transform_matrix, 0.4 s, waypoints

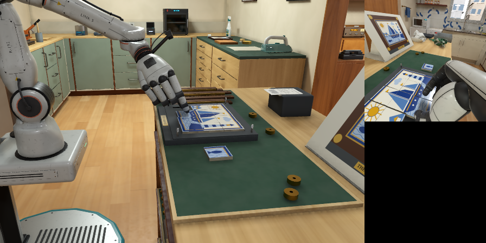R 548 -120 63, 51 -11 -85, 2 -99 14, 23, tips 21 35 176, 22 98 178, 9 61 105, -14 57 94, -31 55 85. Base. Camera 428 -999 346, 12 93 -36, 99 -13 1
matrix: 0.860 0.024 0.509 0.548 0.090 -0.990 -0.106 -0.120 0.502 0.137 -0.854 0.063; gripper: 0.023; thumb: 0.021 0.035 0.176; index: 0.022 0.098 0.178; middle: 0.009 0.061 0.105; ring: -0.014 0.057 0.094; little: -0.031 0.055 0.085
base: 0.000 0.000 0.000

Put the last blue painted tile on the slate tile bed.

matrix: 0.859 -0.160 0.486 0.554 -0.082 -0.980 -0.179 -0.145 0.505 0.114 -0.856 0.095; index: 0.021 0.098 0.178; middle: 0.009 0.062 0.106; little: -0.030 0.055 0.085
